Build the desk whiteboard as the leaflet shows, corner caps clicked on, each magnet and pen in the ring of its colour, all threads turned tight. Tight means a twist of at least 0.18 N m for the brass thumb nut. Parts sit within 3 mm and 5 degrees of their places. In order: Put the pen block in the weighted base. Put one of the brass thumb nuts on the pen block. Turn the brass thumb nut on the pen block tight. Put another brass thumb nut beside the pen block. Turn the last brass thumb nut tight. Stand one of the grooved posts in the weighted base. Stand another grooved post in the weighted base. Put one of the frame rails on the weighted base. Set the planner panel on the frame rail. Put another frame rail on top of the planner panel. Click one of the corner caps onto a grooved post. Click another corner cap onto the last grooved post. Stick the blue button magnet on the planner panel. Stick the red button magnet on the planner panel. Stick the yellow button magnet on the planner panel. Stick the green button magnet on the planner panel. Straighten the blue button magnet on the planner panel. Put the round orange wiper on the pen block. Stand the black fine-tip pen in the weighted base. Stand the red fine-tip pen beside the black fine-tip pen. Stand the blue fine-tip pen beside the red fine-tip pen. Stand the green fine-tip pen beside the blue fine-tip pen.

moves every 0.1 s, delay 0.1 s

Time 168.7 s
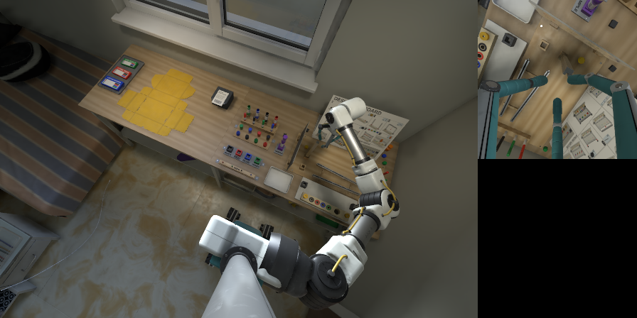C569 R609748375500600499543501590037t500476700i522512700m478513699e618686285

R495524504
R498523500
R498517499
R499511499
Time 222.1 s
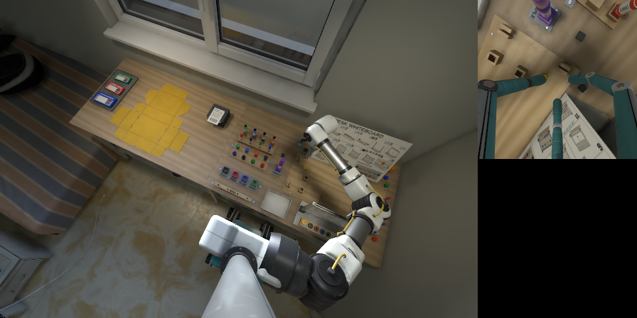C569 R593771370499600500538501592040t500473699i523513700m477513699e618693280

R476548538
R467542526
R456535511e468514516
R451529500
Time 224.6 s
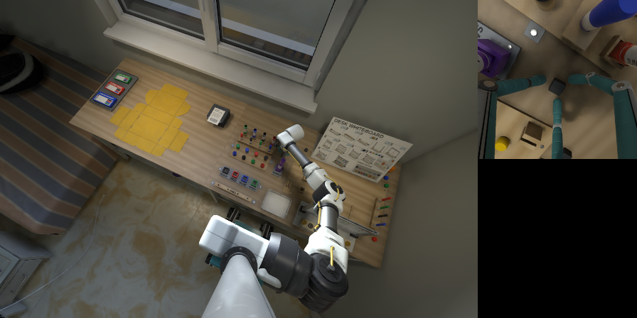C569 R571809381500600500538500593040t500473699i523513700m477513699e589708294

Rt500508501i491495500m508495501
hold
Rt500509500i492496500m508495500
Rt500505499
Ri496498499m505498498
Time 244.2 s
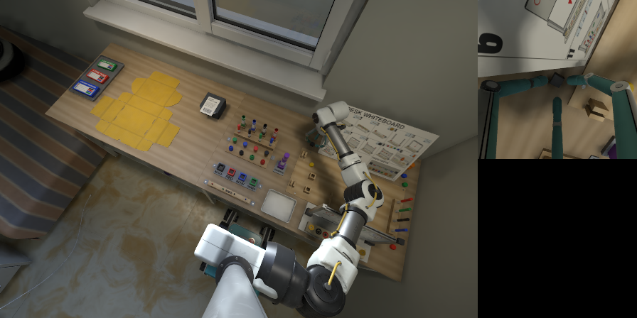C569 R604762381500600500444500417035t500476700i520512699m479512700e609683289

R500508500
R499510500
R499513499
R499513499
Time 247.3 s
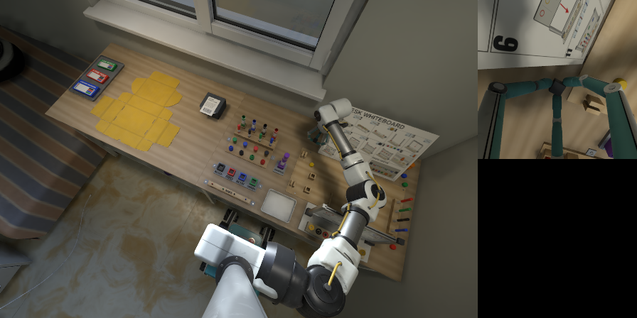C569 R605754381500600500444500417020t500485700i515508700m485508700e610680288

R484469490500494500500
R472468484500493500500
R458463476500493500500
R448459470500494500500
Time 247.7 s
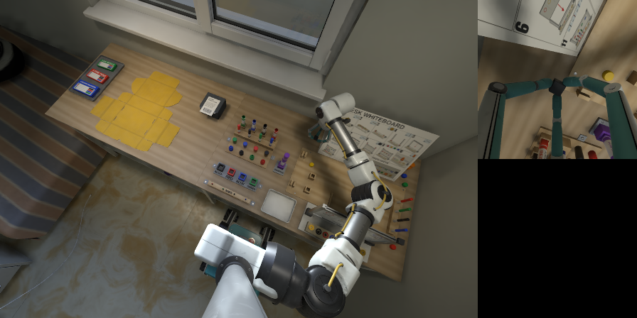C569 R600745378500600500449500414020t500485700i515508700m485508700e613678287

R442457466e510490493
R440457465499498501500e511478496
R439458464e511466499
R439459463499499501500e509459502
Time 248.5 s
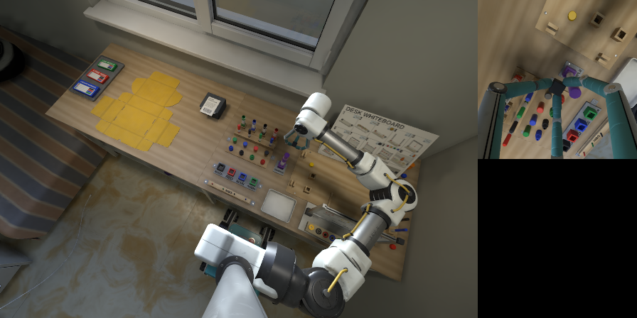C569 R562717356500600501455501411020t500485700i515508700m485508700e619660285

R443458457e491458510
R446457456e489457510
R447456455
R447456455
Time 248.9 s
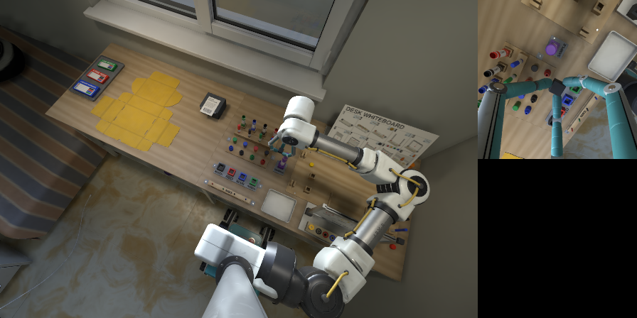C569 R543703342500600501454501411020t500485700i515508700m485508700e617646289

R447456457
R448458460
R453463467
R462471474
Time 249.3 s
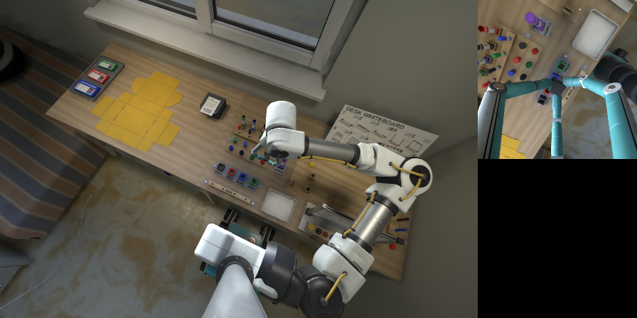C569 R523687326499600501454501411020t500485700i515508700m485508700e607631296

R477482485
R489491493499500500500
hold
hold
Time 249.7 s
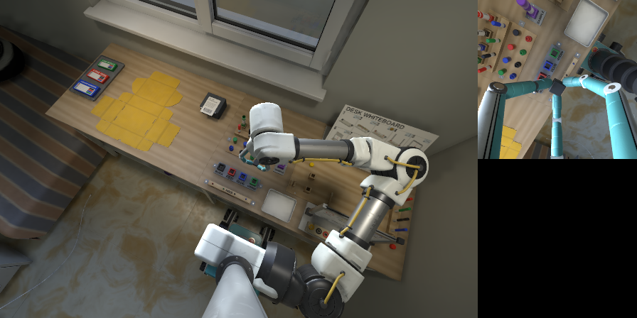C569 R516681321499600501454500411020t500485700i515508700m485508700e603627298

hold
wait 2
R498501500
hold
hold
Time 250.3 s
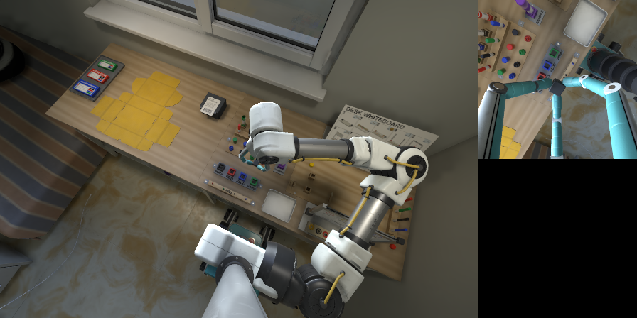C569 R516681321499600500454500411020t500485700i515508700m485508700e603627298

hold
R499499499
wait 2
B500494500
B500484500
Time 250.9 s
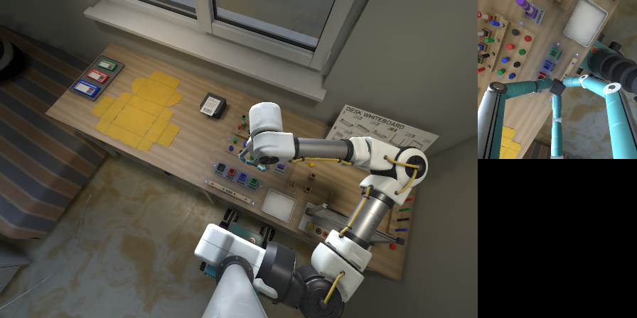C569 R516681321499600500454500411020t500485700i515508700m485508700e603627298

B499471500
B499460500
B499450500
B499442500
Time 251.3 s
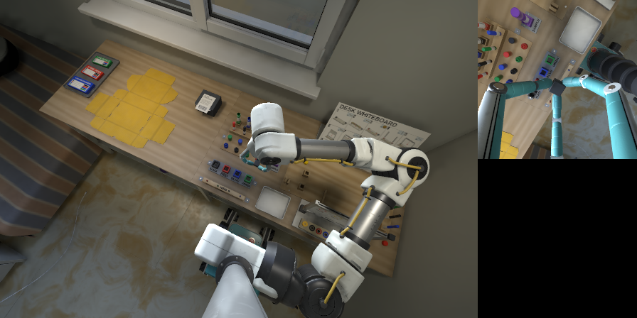C569 R519681320500600500454500411020t500485700i515508700m485508700e606628297

B498436500
B498433500
B499432500
B499433500
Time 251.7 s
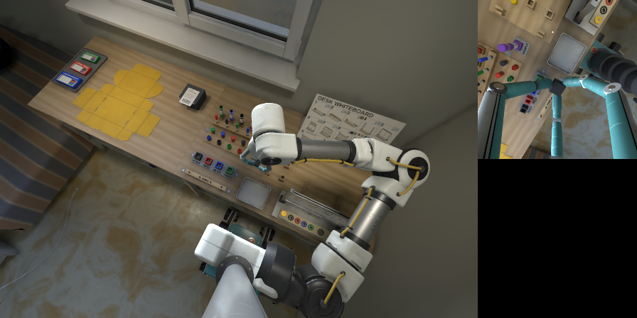C569 R518681320499600500454500411020t500485700i515508700m485508700e602628299

B499436500
B499441500
B499447500
B499456500
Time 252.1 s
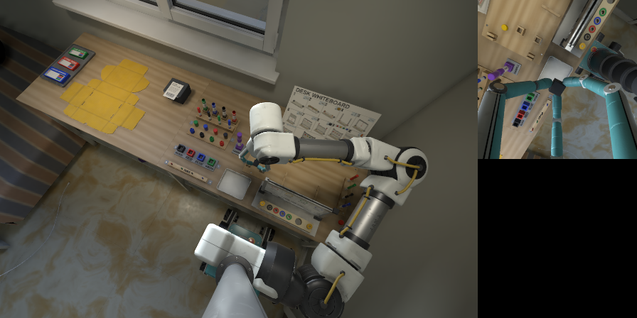C568 R516681321499600500454500411020t500485700i515508700m485508700e600628300

B499466500
B500477500
B500489500
hold
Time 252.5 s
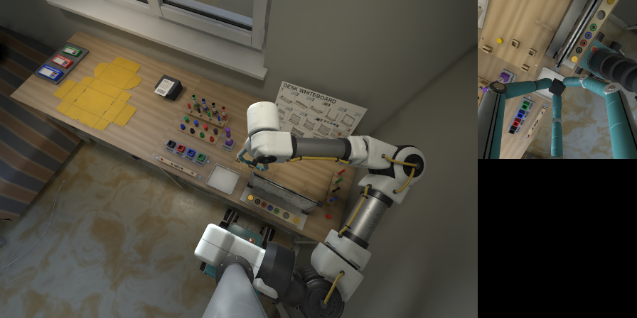C568 R513681322499600500454500411020t500485700i515508700m485508700e598627301

hold
hold
hold
hold
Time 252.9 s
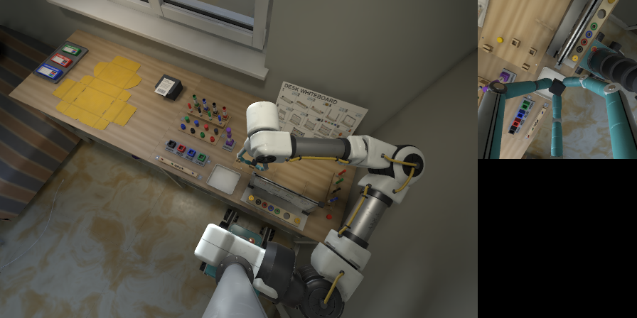C569 R515681321500600500454500411020t500485700i515508700m485508700e602627299

hold
hold
hold
hold
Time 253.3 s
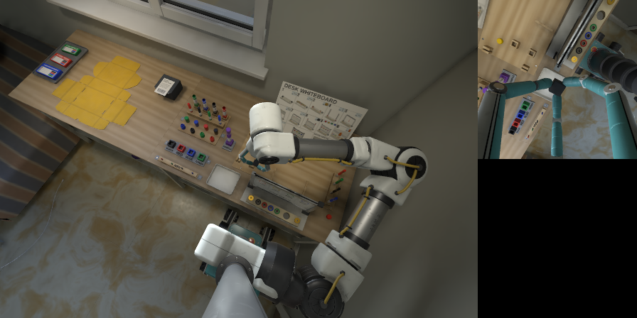C569 R516681321499600500454500411020t500485700i515508700m485508700e603627298

hold
R499501500
R499506500e501518504
R499515500e500533508
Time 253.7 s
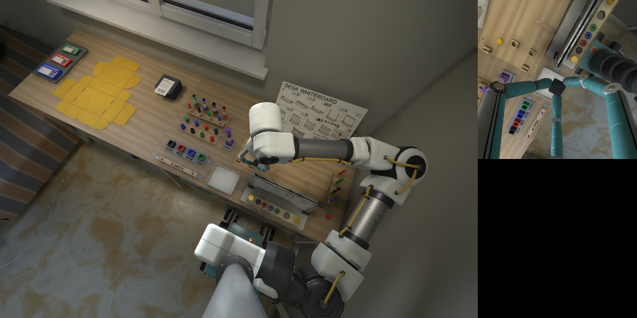C569 R516681321499600500454500411020t500485700i515508700m485508700e603627298

R499525500e500547512
R499531501e501550512
R498532500e501547512
R498531499500500500500e501544511
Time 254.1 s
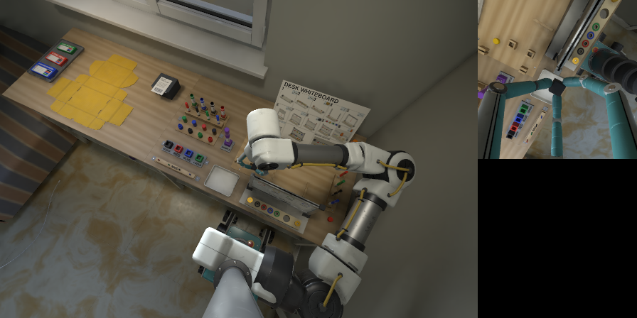C569 R514683317499600500454500411020t500485700i515508700m485508700e601633297

R498528499e501540510
R498524499e501535509
R499516499e500527509
Re500518507
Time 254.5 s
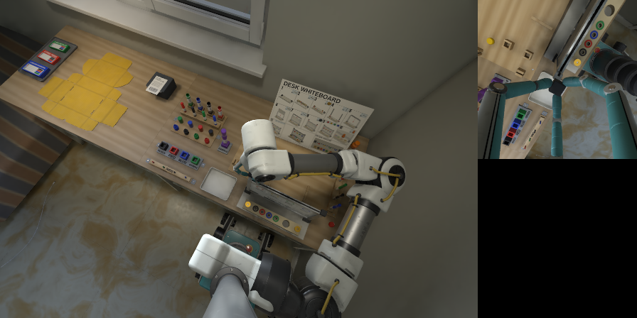C569 R511683309499600500454500411020t500485700i515508700m485508700e597639295

R498501499
R498499499
hold
hold
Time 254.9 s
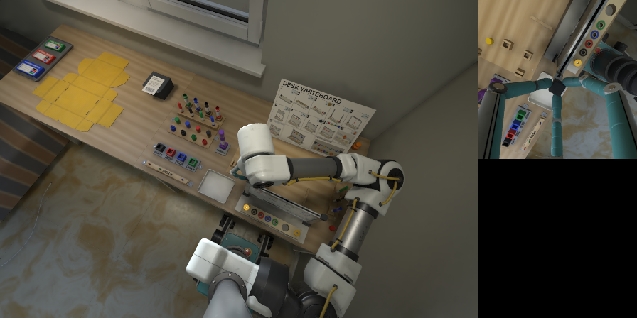C569 R509680306499600500454500411020t500485700i515508700m485508700e595638293

hold
R499494500e503494497
R499490499e503486495
R500494500500500499500e505485494
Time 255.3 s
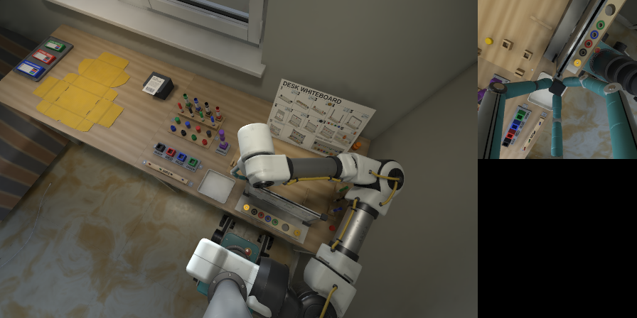C569 R509680306499600500454500411020t500485700i515508700m485508700e595638293

R500504499e506490494
R500513500e508492493
R499516500e509491492
R499514500e507489492
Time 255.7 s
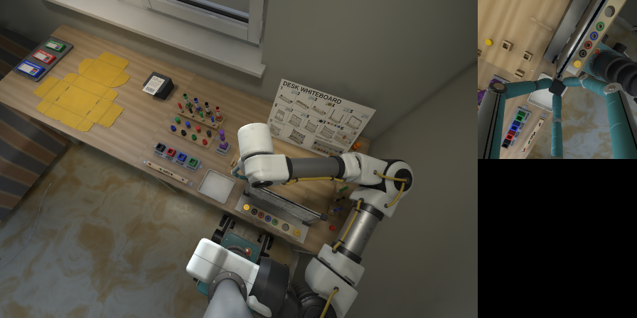C569 R510682306500600500454500411020t500485700i515508700m485508700e596633291

R498509500e507487492
R499506500e505489493
R499503499e505491494
R499502499e503495496
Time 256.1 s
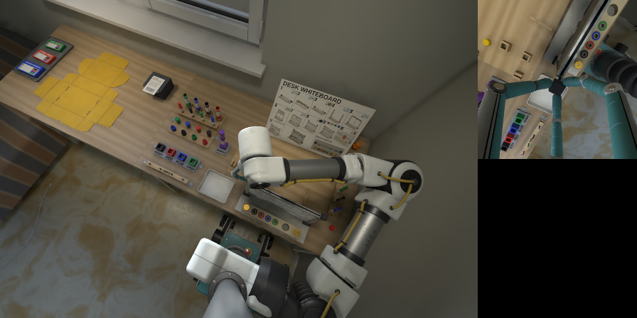C569 R510685307500600500454500411020t500485700i515508700m485508700e598628289

Re503497497
hold
hold
hold
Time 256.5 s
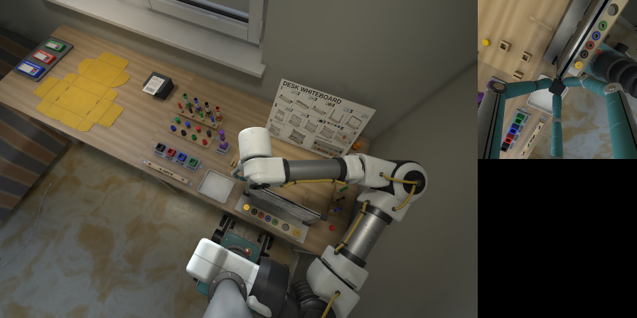C569 R510686307500600500454500411020t500485700i515508700m485508700e598626288

hold
hold
R499500499
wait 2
R497502502493500498500
R495505506486500495500
R494508508481500493500e476499516
R494508508481500493500e476491513
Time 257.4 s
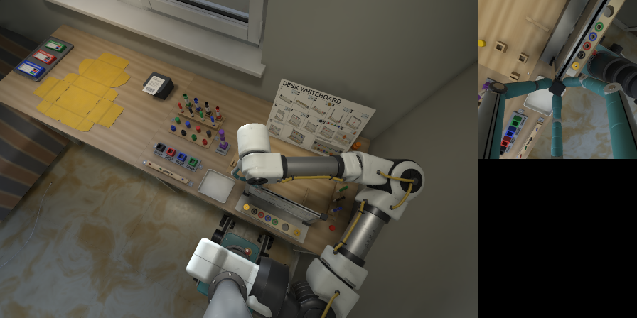C569 R510686307502600493454495411020t500485700i515508700m485508700e596627290

R496507505487500495500e484490507
R498505502
R500503500
R500502498500500500500
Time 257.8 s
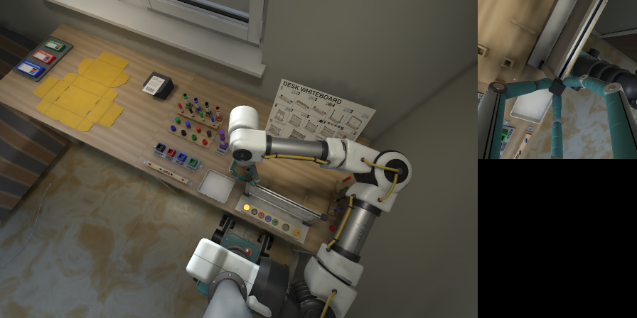C569 R510689308508597476454482413020t500485700i515508700m485508700e589624293

R500501496
R500500495501500500500
R500499494505500502500
R501499493509500503500
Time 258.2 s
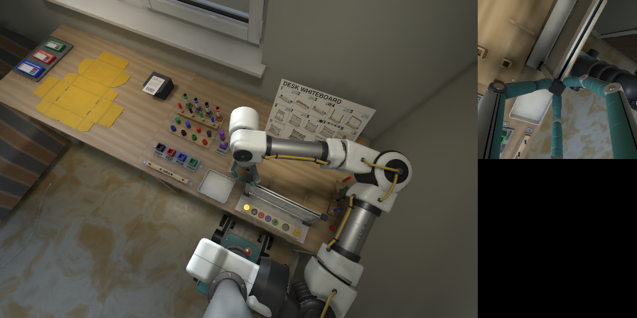C569 R510690307508597476454482413020t500485700i515508700m485508700e590625293

R501500492513500505500
R501501493515500505500
R500502495514500505500
R500503497511500503500
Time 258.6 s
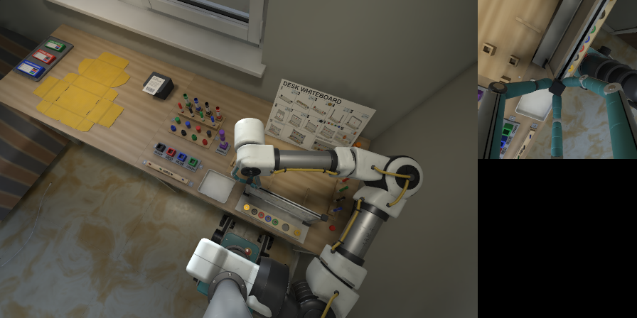C569 R510690306502600491454493411020t500485700i515508700m485508700e597624288

R499504500506500502500
R498504501
hold
hold
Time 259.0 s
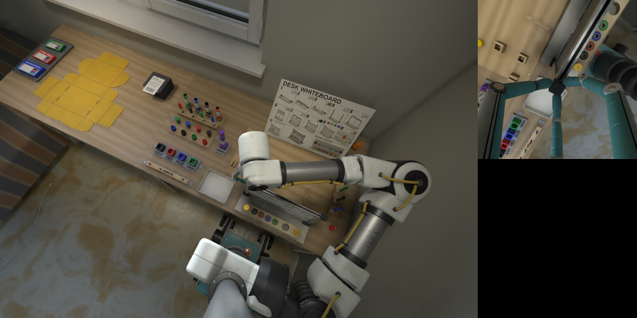C569 R510692306500600499455499411020t500485700i515508700m485508700e599625288

R498500500
hold
hold
Rt500500499i499500500m501500500
Rt500499500i500500501m500500501
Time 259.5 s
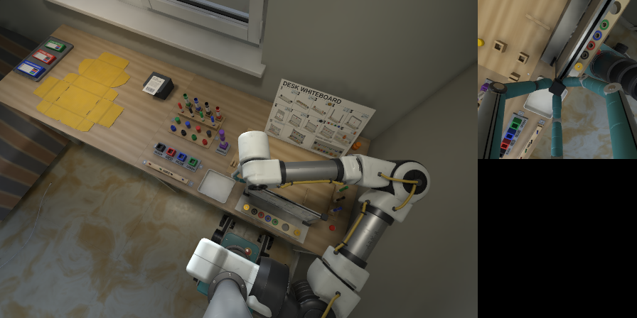C569 R510692306500600498455499411020t500485700i515508700m485508700e599625288

Ri501500500m499500500
Rt500499500i501501499m499501499
Rt500498500i501501499m499501499
Rt500497500i502502500m498502500
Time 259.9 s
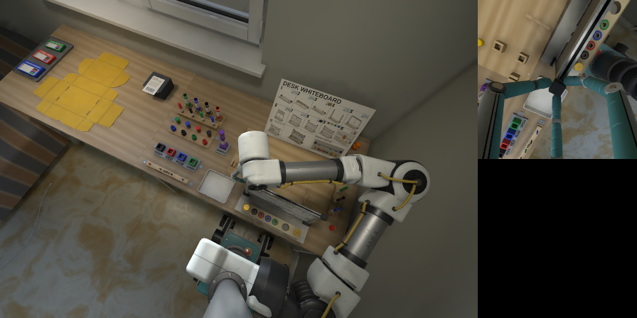C569 R510692306500600498455498411024t500483699i517509700m483509700e599625288

Rt500496500i503502500m497502500
Ri502502500m499501500
Ri501501499
Ri499500499
hold
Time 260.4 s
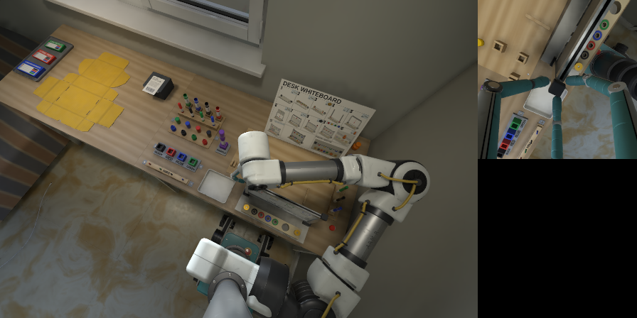C569 R510692306500600498455499411030t500479699i518511699m482510700e599625288

R499498499
R499496499
R499493499
R498490499501500500500
R498488499
R498489499
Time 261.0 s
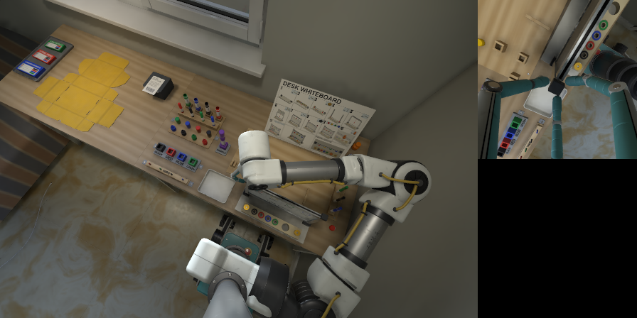C569 R510690306500600499455499411030t500479699i518511699m482510700e599624287

R499493499
hold
hold
hold
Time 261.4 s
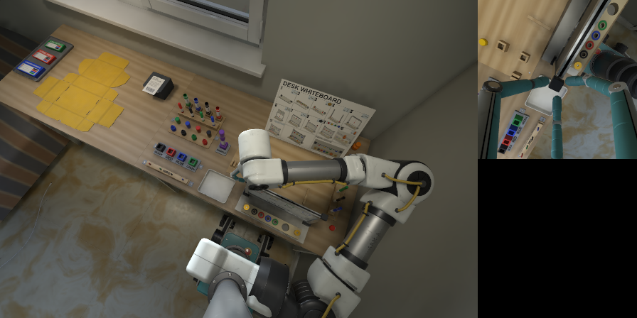C569 R510688306500600499455499411030t500479699i518511699m482510700e599623287

Rt500503500i498499500m503499500
Rt500505500i496498500m505498500
Rt500505500i496498500m505498500
Rt500505500i496498500m505497500
Rt500505500i496497500m505497500
Rt500505500i496497500m505497500
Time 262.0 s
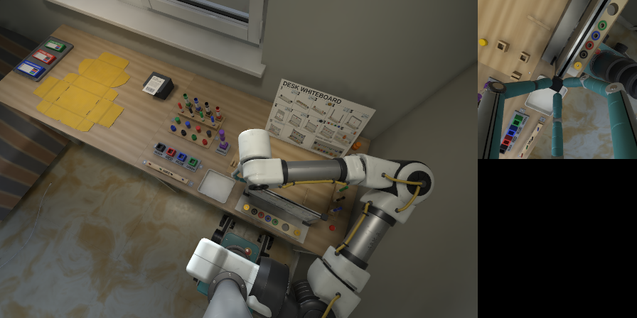C569 R510688306500600499455499411019t500485699i514508699m487508700e599623287

Rt500505500i496497500m505497500
Rt500505500i496498500m505497500
Rt500505500i496498500m505497500
Rt500505500i496498500m505497500
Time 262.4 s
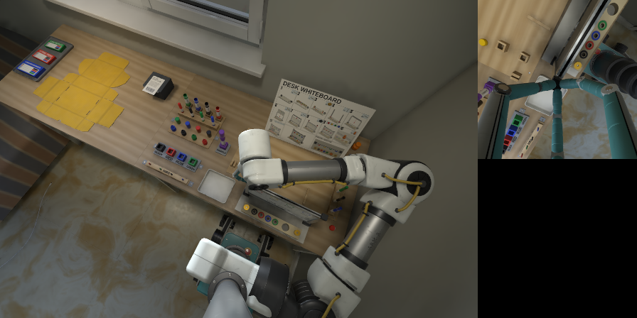C569 R510688306500600499455499411005t500491699i509505699m493504700e599623287

Rt500505500i496498500
R499501500i495498500
R499503501t500504498i496498498m506496497
R499505501t500506497i493496497m508495496
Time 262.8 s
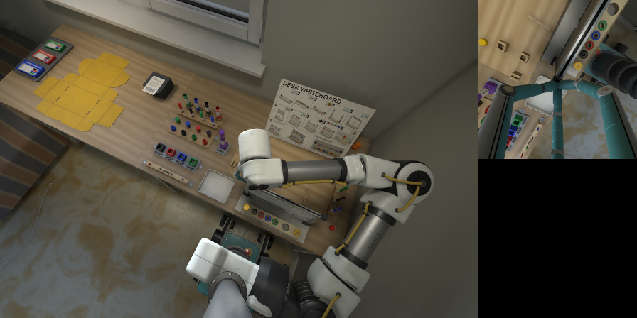C569 R510688306500600499455499411000t500495700i506504700m495503701e599623287

R499507501
R499509500
R499512499t500510497i489494496m512492496e503506500
R499515499t500513496i485491494m516490494e503506500
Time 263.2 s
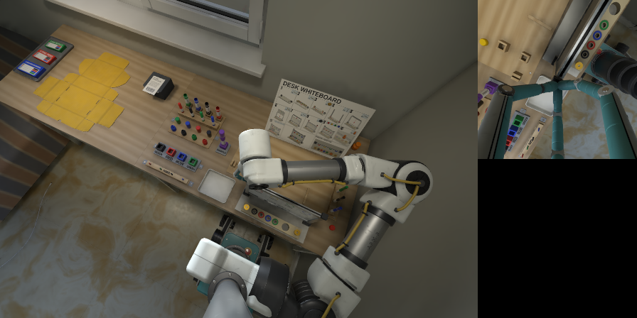C569 R510689307499600500454500411000t500495699i506503699m496503699e599624288

R499516499
R499516499m516490494
Rt500512496
hold
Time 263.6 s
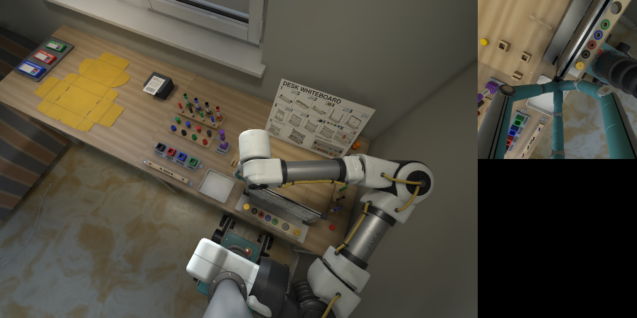C568 R510689308499600500454500411000t500496699i505503699m497504699e599623288

hold
R500510498t500509497i488493495m513491495
R500505498t500498499i498499498m501498498
R499499498t500486500i510505500m489505500
R499493499t500482501i514508501m484508501
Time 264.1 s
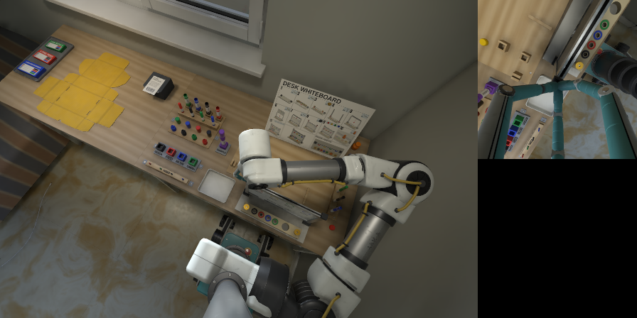C568 R510689308500600500454500411000t500496698i505503698m497503698e599623288

R498484499t500483502i513508502m485508502
R498476499t500492501
R499470499t500499500m498501500
R499469499
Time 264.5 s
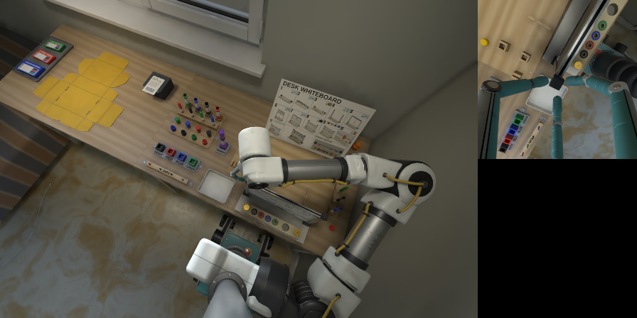C569 R510685307500600499454499411032t500477700i519511699m481511699e598621286

R499477499
hold
R498496499
hold
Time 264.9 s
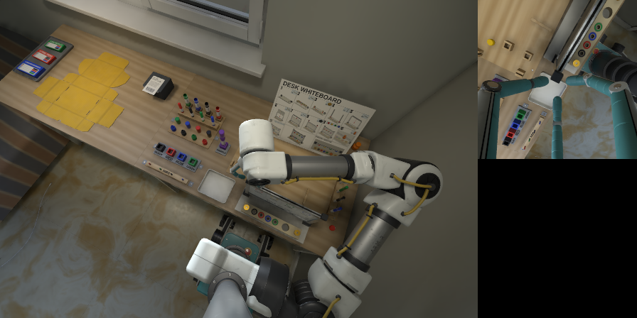C569 R510677306500600499455499411032t500478699i519511699m481511699e598617285

hold
B500504500
B500516500
B501532500
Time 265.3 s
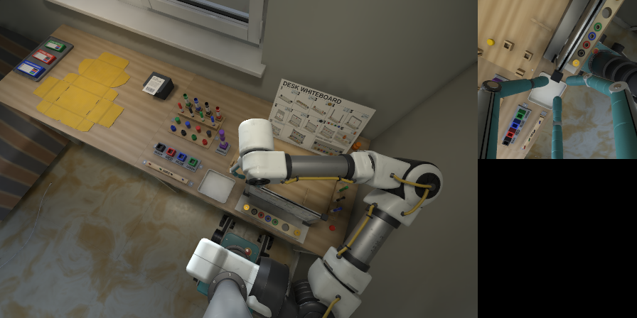C569 R510677307500600499455499411032t500478699i519511699m481511699e597617285

B502547500
B502554500
B501551501
B501539501
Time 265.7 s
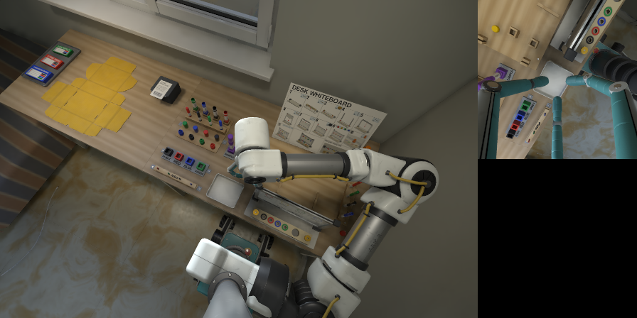C568 R507677308500600499455499411032t500478699i519511699m481511699e590616289

B501521500
hold
hold
hold
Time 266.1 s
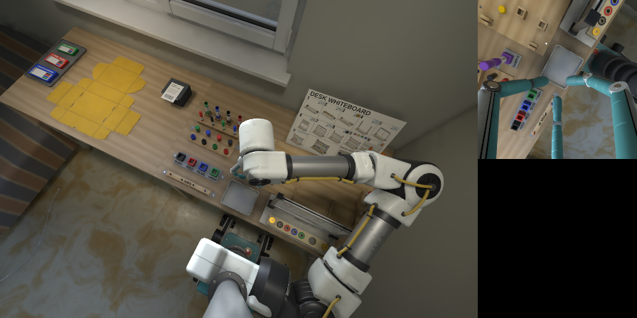C569 R513677305501600499455499411032t500478699i519511699m481511699e603617282

hold
hold
hold
hold
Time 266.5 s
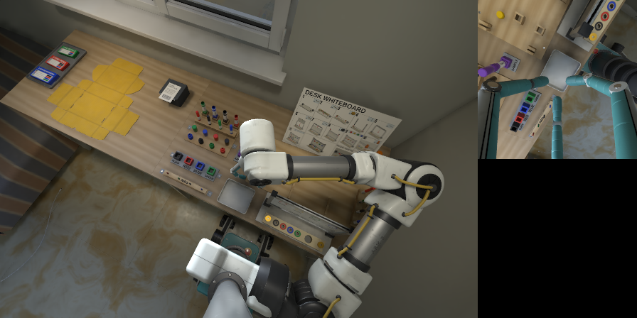C569 R510677306499600499454499411032t500478699i519511699m481511699e597617285

hold
hold
hold
R509497503500503500500 B500500500
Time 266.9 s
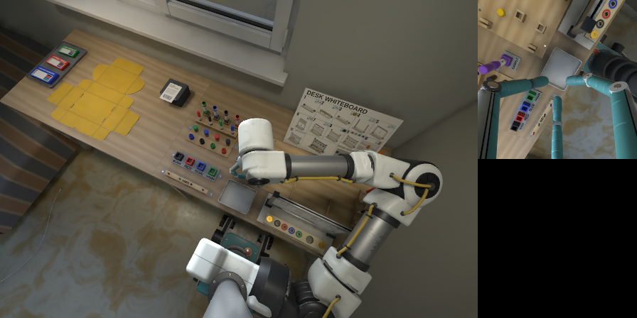C569 R510677306500600499454499411032t500478699i519511699m481511699e598617285

R520495508500507500500
R537491515500513499500
R551489520500517499500
R563486523500521499500
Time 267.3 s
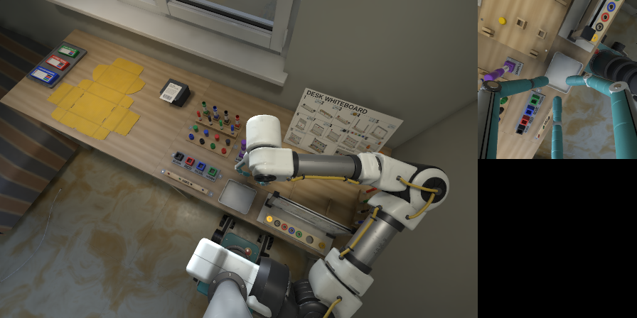C569 R518675310500600499446499416032t500478699i519511699m481511699e605618279

R569485525500523499500e534499463
R571484526500524498500e530488458
R571482526500524498500e524488462
R571481525500525498500e520492467
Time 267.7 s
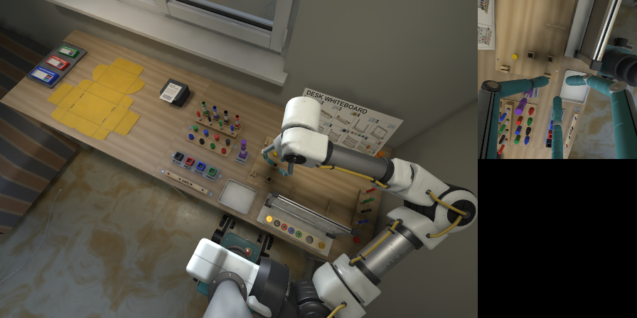C569 R538671317500600498428499430032t500478699i519511699m481511699e613617270

R571481524500526498500e516488467
R572479524500528497500e511486471
R571478522500530497500e506480473
R571478520501533497500e503482478
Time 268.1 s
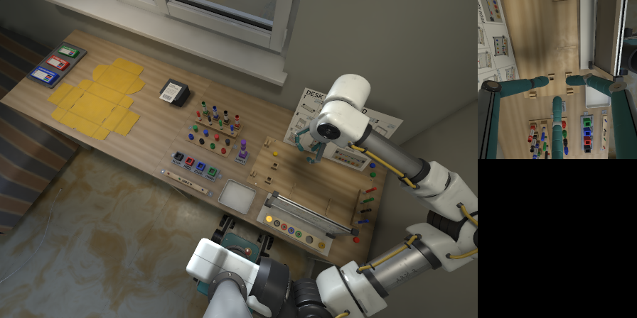C569 R563665326501600498410500455032t500478699i519511699m481511699e619612258

R572480519501535497500e503487482
R573483517501536497500e503494488
R574487516501535497500e500492491
R576493515501532497500e500494493
